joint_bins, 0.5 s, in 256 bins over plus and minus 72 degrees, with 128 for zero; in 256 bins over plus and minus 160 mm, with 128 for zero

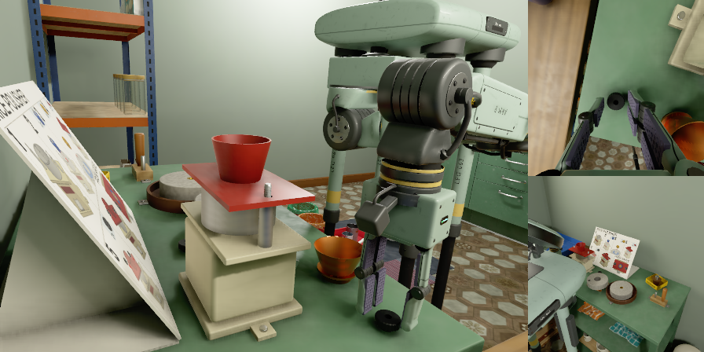R joints -91 98 83 91 82 97 -6, 609 391 884, 0 0 -100, 10 -100 0, 38. Torso joints 607. Base. Camera 965 590 1135, -60 -76 -26, -79 61 5

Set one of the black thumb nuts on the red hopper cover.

128 127 129 129 129 127 128 81 128 128 128 128
